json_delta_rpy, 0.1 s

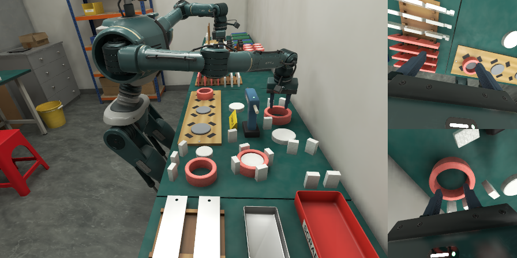R 613 -51 70, 3 20 -98, -99 16 0, 47. L 373 309 207, 2 -1 -100, 1 -100 1, 110. Base. Camera 387 -942 513, -14 84 -52, 99 11 -8

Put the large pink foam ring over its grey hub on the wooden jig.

{"right": {"position": {"x": 0.5, "y": 2.1, "z": -11.3}}}
